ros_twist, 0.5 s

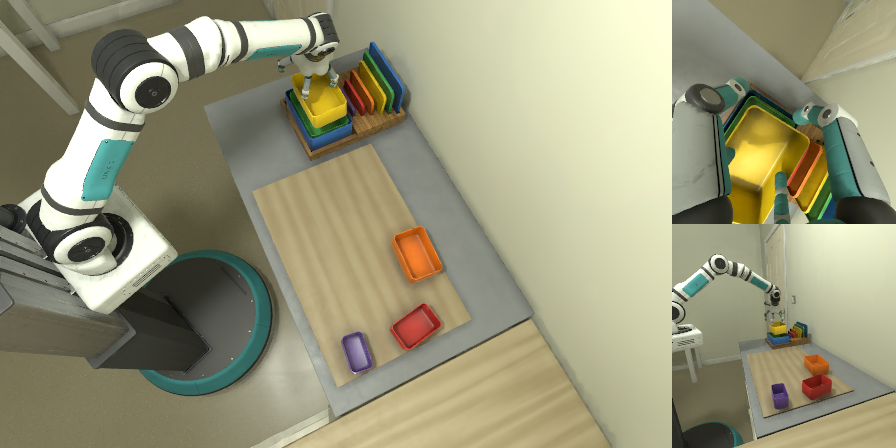R 752 61 205, 21 42 -88, 82 -57 -8, 136, tips 0 -74 147, 29 -9 147, 44 61 147, -50 60 147, -77 -20 146. Base. Camera 227 -546 1104, 26 23 -94, 71 -71 2

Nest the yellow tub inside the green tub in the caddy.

twist: {linear: {x: 0.000, y: 0.002, z: -0.015}, angular: {x: 0.00, y: 0.00, z: 0.00}}
gripper: {position: 0.146}
thumb: {thumb_x: 0.000, thumb_y: 0.000, thumb_z: 0.000}
index: {index_x: 0.000, index_y: 0.000, index_z: 0.000}
middle: {middle_x: 0.000, middle_y: 0.000, middle_z: 0.000}
ring: {ring_x: 0.000, ring_y: 0.000, ring_z: 0.000}
little: {little_x: 0.000, little_y: 0.000, little_z: 0.000}
cmd_vel: {linear: {x: 0.000, y: 0.000}, angular: {z: 0.000}}
